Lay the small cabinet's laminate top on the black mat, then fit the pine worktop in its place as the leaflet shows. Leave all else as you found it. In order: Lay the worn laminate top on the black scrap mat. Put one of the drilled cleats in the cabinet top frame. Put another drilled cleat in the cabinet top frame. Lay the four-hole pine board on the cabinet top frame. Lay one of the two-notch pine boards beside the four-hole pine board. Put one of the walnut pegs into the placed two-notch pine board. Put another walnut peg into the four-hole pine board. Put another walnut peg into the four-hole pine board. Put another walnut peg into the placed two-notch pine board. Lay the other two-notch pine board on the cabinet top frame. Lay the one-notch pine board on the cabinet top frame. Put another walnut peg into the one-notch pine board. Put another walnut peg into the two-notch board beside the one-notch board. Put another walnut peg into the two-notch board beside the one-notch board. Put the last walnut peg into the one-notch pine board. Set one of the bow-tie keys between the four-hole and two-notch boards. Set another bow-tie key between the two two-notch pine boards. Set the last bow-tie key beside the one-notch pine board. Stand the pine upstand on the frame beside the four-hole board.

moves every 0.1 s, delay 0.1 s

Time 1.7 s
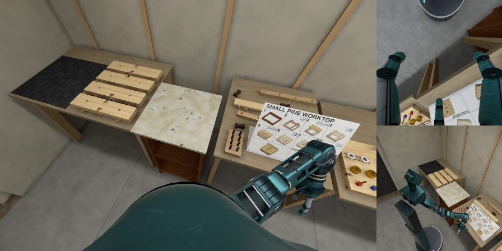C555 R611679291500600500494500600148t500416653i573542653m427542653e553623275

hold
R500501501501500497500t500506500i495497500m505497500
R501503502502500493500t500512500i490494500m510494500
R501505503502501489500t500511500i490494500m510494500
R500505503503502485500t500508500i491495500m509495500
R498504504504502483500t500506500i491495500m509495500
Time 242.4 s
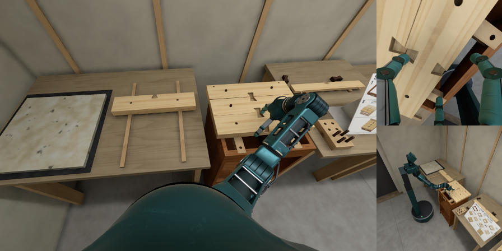C555 R590644352500600508511508401138t500424653i568539653m432539653e548617289

R491482503502481484500t500501500i498499500m502499500
R486486504502476480500t500505500i496498500m504498500
R481487506502473478500m504498500
R478489508502473478500i497498500m504498500
R476491509502473478500t500501500i497498500
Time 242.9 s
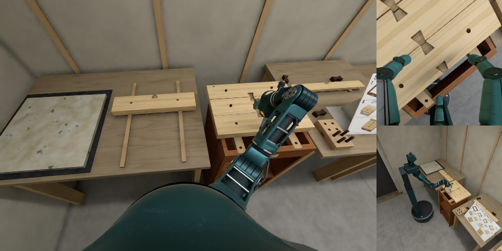C555 R584635355529594518551501414129t500428653i564537653m436537653e543621290

R473493509502473478500t500498500i499500500
R471494509502473478500t500506501i490494501m510494501
R470496510502473478500t500501500i499499500m501500500
R470497510502473478500t500506501i493496501m507496501
R469497510502473478500t500498499i504502499m496502499
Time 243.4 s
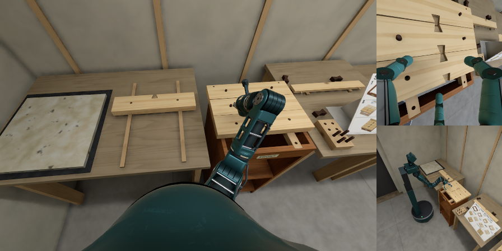C555 R569631361550575543582474449118t500431653i558533653m442533653e530629289

R468497510502472478500
R468498510502472478500
R468498511502473478500t500499500
R468499511502473478500
R468500511502472478500
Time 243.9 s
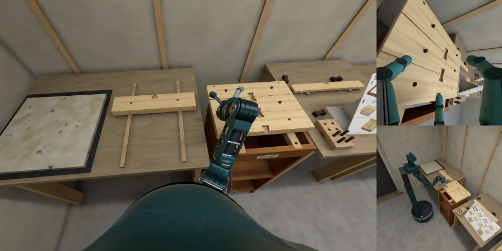C555 R552629367547551572579440492124t500429652i561535652m440535652e520636284

R468500510502472478500
R469500510502473478500
R469501510502473478500
R469502510502473478500
R470503511502473477500
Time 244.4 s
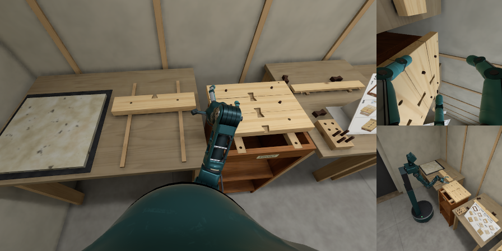C555 R534629373521534592543413522124t500429652i561535652m439535652e513640280

R470504511502472477500
R470505510502472477500
R470505510502473477500
R470504510502473477500
R471504510502473477500
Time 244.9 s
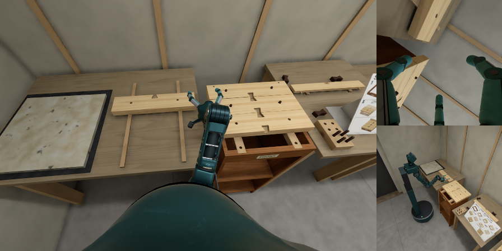C555 R516631379485528595488404527124t500429652i561535652m439535652e510640280

R471505511502474477500
R471505511503474477500
R470505510502473477500
R470505510502473477500
R471505510502473477500
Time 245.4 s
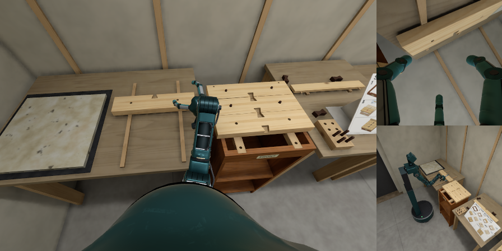C555 R499634385454539580440420504124t500429652i561535652m439535652e507637286

R471505510502473477500
R470505510503473477500
R470505510503474477500
R471505510503474477500
R471506510503474477500
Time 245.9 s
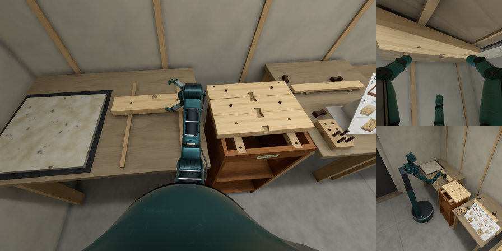C555 R482638390440559554420453463124t500429652i561535652m439535652e502632295

R471506509502474476500
R471506509502474476500
R472507508503474477500
R473508508503473477500
R474508507503473477500
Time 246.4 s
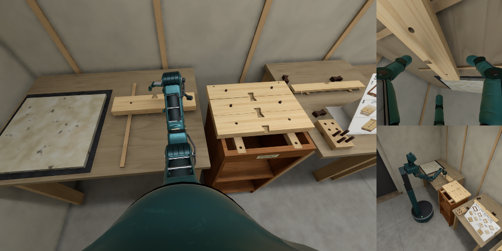C555 R467642394451582529436489424124t500429652i561535652m439535652e493623304

R476510507503474477500
R478512506503474477500
R480513505503474477500
R484514504503476478500
R488514503503478480500
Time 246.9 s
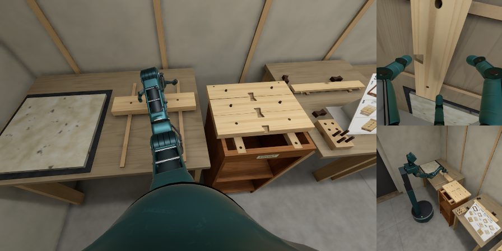C555 R456649397481597515482512402124t500429652i561535652m439535652e482615310

R492511502502483485500
R496508501501489491500
R499505500501494495500
R500503500501497497500
hold
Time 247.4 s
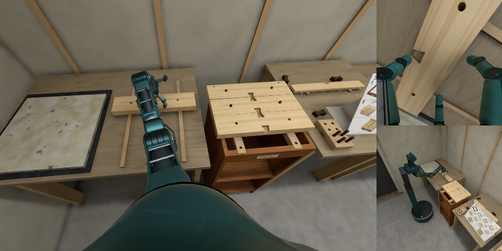C555 R453654398498599515509516402124t500429652i561535652m439535652e477612310

hold
hold
R500509500
R501518500500499500500
R501522500
R501519500
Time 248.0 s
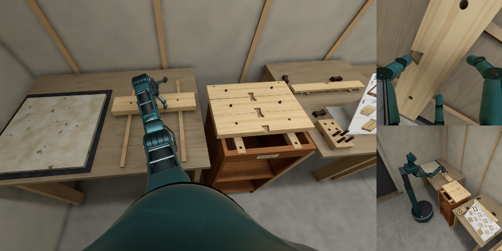C555 R453658398499599516510516402124t500429652i561535652m439535652e477613309

R500515500
R500510500
R500505500
hold
hold
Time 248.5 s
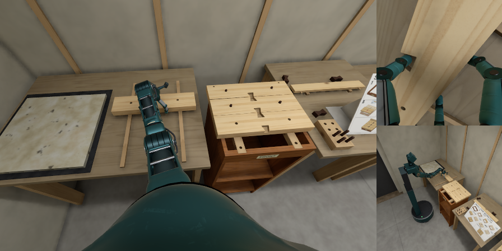C555 R453665398499599516510516402124t500429652i561535652m439535652e477614309

Rt500504500i498499500m503498500
Rt500510500i493496500m508496500
Rt500513500i490494500m511494500
Rt500509500i489494500m511494500
Rt500496500i489494500m501500500
Rt500494500i489494500
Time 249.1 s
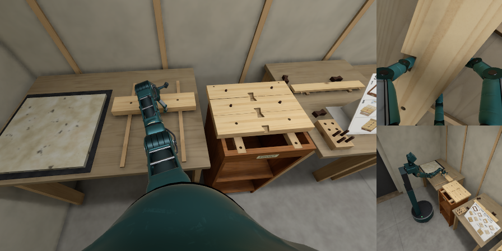C555 R453665398499599516510516402106t500437652i553531652m448530652e477614309

Ri489494500
Ri489494500
Ri489494500
Ri490494500
Ri490494500
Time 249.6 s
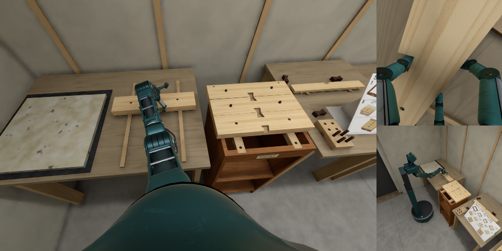C555 R453665398499599516510516402104t500431652i545526653m447531652e477614309

Rt500512500i495497499m507496500
Rt500524500i482490496m521488499
Rt500534498i470482490m533481494
Rt500535497i465479488m531482493
Ri467481489m527485494
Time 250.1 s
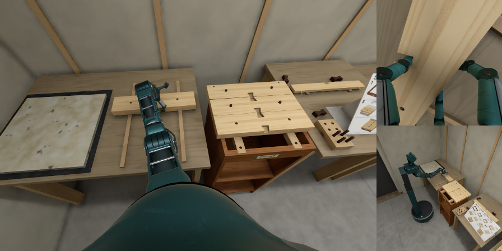C555 R453665397499599515510515402092t500433652i540523652m458524652e477614309

Ri470482489m523486494
Ri472482489m522487494
Ri473482490m521487494
R499498502i473481490m521486494
R499492502i474481490m521486494
R499483501i474480490m520486494
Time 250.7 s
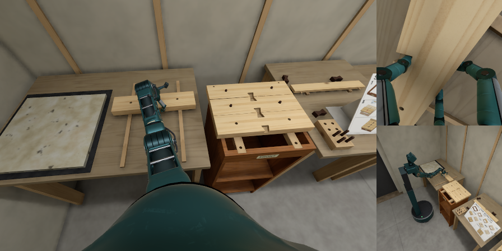C555 R453665397499599514510514402089t500431652i538522652m460523652e477613309

R500469501i476481490m519486494
R501458500502501500500i478481490m517486494
R509452496502505500500i478480490m517486494
R518454490501509501500i478479490m517485494
R532464484500512501500i479479490m516485494
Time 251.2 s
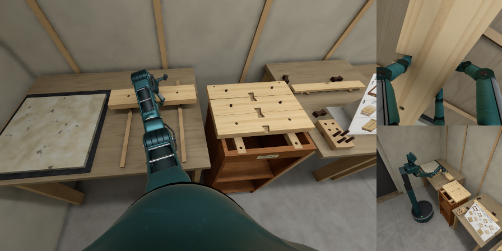C555 R455650397500599515507515401086t500431652i536521652m462522652e477612310

R542475479499514500500i479478490m516485495
R548481476499515500500i480478490m515485495
R549483475500515500500i480477490m514485495
R549485474500514500500i480477490m514485495
R549487473499514500500i481477490m513484495
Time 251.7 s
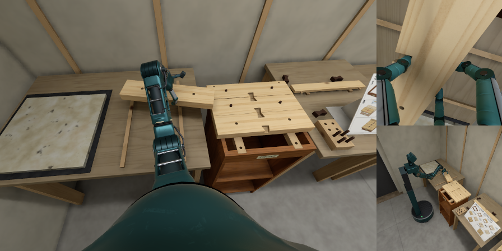C555 R476638386502599512482512402086t500431652i536521652m462522652e484618307

R549487473499514500500i481476490m513484495
R549487474500514499500i481476490m512484495
R547488475500513499500i482476490m511484496
R541489477500511500500i482476490m511484496
R531491482500509500500i482475490m510484496
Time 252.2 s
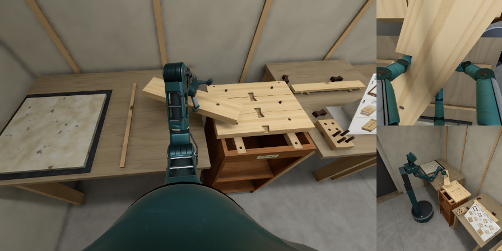C555 R502632372504599510458510410086t500431652i536521652m462522652e495623304

R520493488500506499500i482475490m510484496
R511494493500503499500i483475490m509484496
R506496496i483474490m509484496
R502496499501501499500i483474490m508484496
Ri483474490m508484496
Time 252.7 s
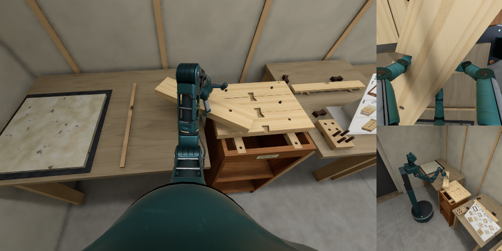C555 R512630366504600508449509414086t500431652i536521652m462522652e500624303

R500496499502500499500i483474490m508483496
Ri483475490m507483496
Ri483475490m507482496
Ri484475491m507482497
Ri484475491m506482497
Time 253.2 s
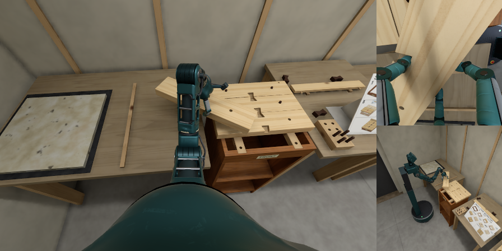C555 R512630366505600508449509415086t500431652i536521652m462522652e500624303

Ri484475491m506481497
R500496498t501538497i484475491m506481496
R500496498502500499500t501538497i484476491m505481496
Rt501538497i484476491m505480496
Rt501538497i484476491m505480496
Rt501538497i484476491m504480496
Rt501538497i484476491m504480496 B501500503
Rt501538497i483476491m504480497 B502500510
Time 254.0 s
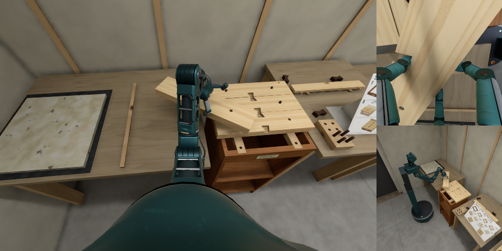C555 R513630366505599509449510415086t500431651i536521652m462522651e500625303

Rt501538497i483476491m504480497 B505500520
R498497500t501538497i483476491m504480497 B507500531
Rt501538497i483476491m504480497 B510500542
R498497500t501538497i483476491m504480497 B512501551
Rt501538497i483476491m504480497 B514501558
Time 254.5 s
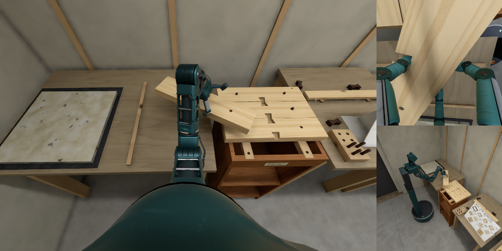C555 R512630366505599509449510415086t500431651i536521652m462522651e500625303

R498496499t501538497i483476491m504480497 B515501564
Rt501538497i483476491m504480497 B516501570
R499496499501499499500t501538498i483476491m503480498 B518501575
Rt501538497i483476490m503480497 B519501578
Rt501538497i483476490m503480497 B519501579
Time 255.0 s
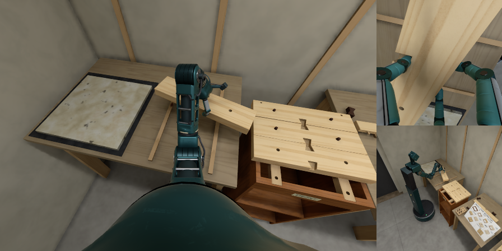C555 R512630366505599509449510414086t500431652i536521652m462522651e499624303

R499497499t501538497i483476490m503480497 B518502579
Rt501538497i483476491m503480497 B518502577
Rt501538497i482476491m503480497 B517501573
Rt501538497i482476491m503480497 B516501568
Rt501538498i482476491m503480498 B515501563
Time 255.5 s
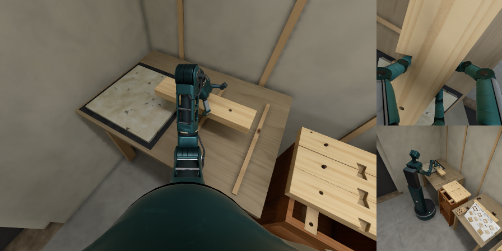C555 R512630366505599509450510414086t500431651i536521652m462522651e500624303

Rt501538497i482476490m503480497 B513501555
R501496499t501538497i482476490m503480497 B511501547
R501496498t501538497i482476490m503480497 B509501538
Rt501538497i482476490m503480497 B507501528
R501496498501501500500t501538497i482476490m502480497 B504501517
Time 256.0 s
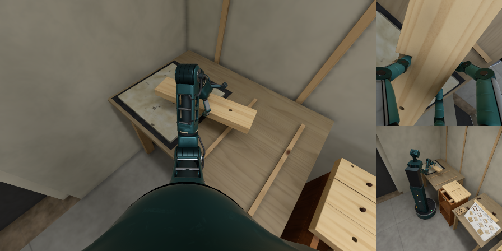C555 R512630366506599508450510414086t500431651i536521652m462522651e500624303

R502496498t501538497i482476490m502480497 B501500508
Rt501538497i482476490m502480497 B495500507
R501496498t501538497i482476490m502480497 B486500514
Rt501538498i482476491m502480498 B477500526
R498494496t501538498i482476491m502480498 B468499538
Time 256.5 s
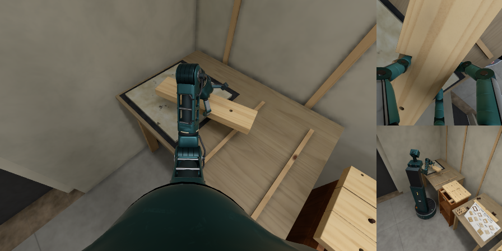C555 R512630366505600508449509415086t500431651i536521652m462522651e500624302

Rt501538497i481476490m502480497 B459498549
R498495497t501538497i481476490m502480497 B451498556
R499496497t501538497i481476490m502480497 B445497562
Rt501538497i481476490m502480497 B440496568
Rt501538497i481476490m501480497 B435496573
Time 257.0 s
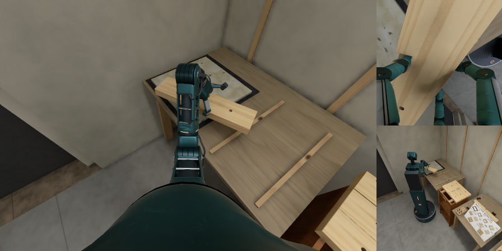C555 R512630366505600508449510415086t500431651i536521652m462522651e500624303

Rt501538497i481476490m501480497 B433495574
Rt501538497i481476490m501480498 B432495577
Rt501538497i481476490m501480498 B432495575
Rt501538497i481476490m501480498 B433495573
R501496499t501538497i481476490m501480498 B436495570
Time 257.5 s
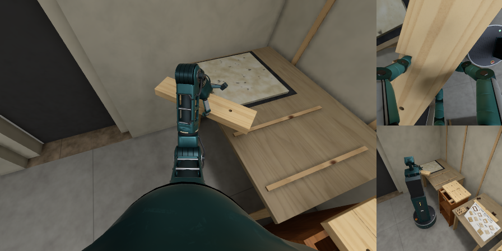C555 R512630366505600508449510415087t500431651i536521652m461522651e500624303

Rt501538497i481476490m501480498 B441496564
Rt501538497i481476490m501480498 B446496557
Rt501538497i481476490m501480498 B453497550
Rt501538497i480476490m501480498 B461498541
R502498501t501537497i480476490m501480498 B469498531
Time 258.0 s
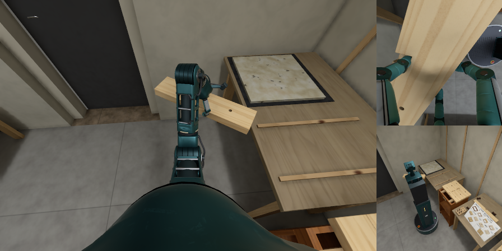C555 R512630367505600508449510415087t500431651i536521652m461522651e500624304

Rt501537497i480476490m501480498 B479499522
R501498501t501537497i480476490m501480498 B489499511
R502498501t501537498i480476490m500480498 B495499501
Rt501537498i480476490m500480498 B491499491
Rt501537498i480476490m500480498 B482499480
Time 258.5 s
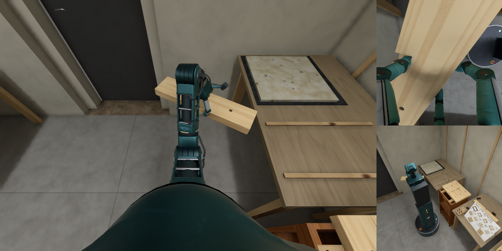C555 R512630366505600508449510415087t500431651i536521652m461522651e500624303

Rt501537498i480476490m500480498 B471500466
R501493494t501537498i480476490m500480498 B461501452
Rt501537498i480476490m500480498 B452502442
R502495497t501537498i480476490m500480498 B445503435
Rt501537498i480476490m500480498 B440504429
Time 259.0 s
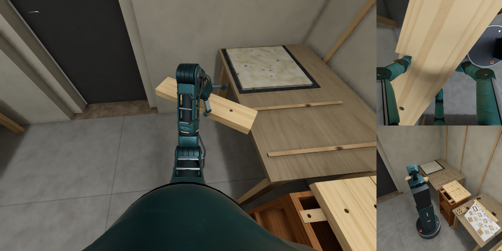C555 R513630366505600508449510415087t500431651i536521652m461522651e500624303

Rt501537498i480476490m500480498 B436504424
Rt501537498i480476490m500480498 B434505422
Rt501537498i480476490m500481498 B433505422
Rt501537498i480476490m500480498 B434505424
Rt501537498i480476490m500481498 B437505428
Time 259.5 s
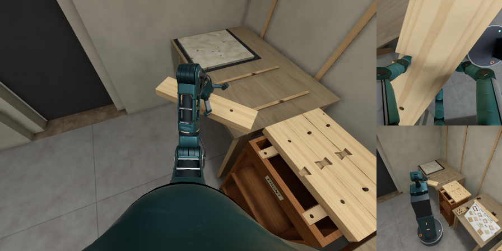C555 R513630366505600508449510415087t500431651i536521652m461522651e500624303

Rt501537498i480476490m500480498 B441505433
Rt501537498i480476490m500481498 B447504441
Rt501537498i480476490m500481498 B455503451
Rt501537498i480476490m500481498 B464503461
R498498501t501537497i480476490m500481498 B474502473
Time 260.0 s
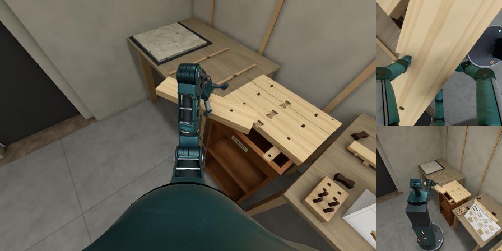C555 R513630367505600508449510415087t500431651i536521652m461522651e500624304

R498498502t501537497i480476490m500481498 B484501486
R496498502t501537498i480476490m500481498 B493501496
Rt501537498i480476490m500481498
Rt501537498i480476490m500481498
Rt501537498i480476490m500481498
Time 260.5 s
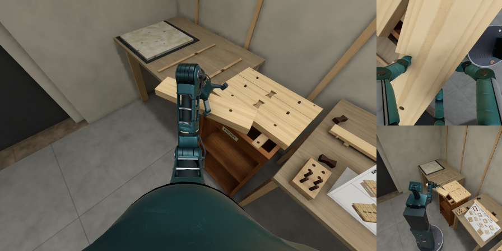C555 R512630366505600508449510415087t500431651i536521652m461522651e500624303

Rt501537498i480476490m500481498
Rt501537498i480476490m500481498
Rt501537498i480476490m500481498
Rt501537498i480476490m500481498
Rt501537498i480476490m500481498
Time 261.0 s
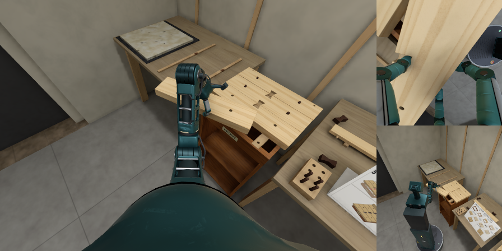C555 R512630366505600508449510415087t500431651i536521652m461522651e500624303

Rt501537498i480476490m500481498
R503497498t501537498i480476490m500481498 B500500500
R513498495501503499500t501537498i480476490m500481498
R526500491501506499500t501537498i480476490m500481498
R539503487501509499500t501537498i480476490m500481498
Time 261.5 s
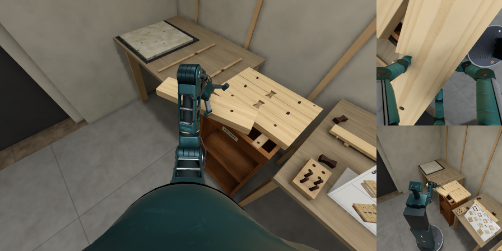C555 R515630366506600508447510415087t500431651i536521652m461522651e501625303

R547504485502511499500t501537498i480476490m500481498
R550504484502512499500t501537498i480476490m500481498
R549506484501512499500t501537498i480476490m500481498
R546511485501513498500t501537498i480476490m500481498
R539516487502512498500t501537498i480476490m500481498
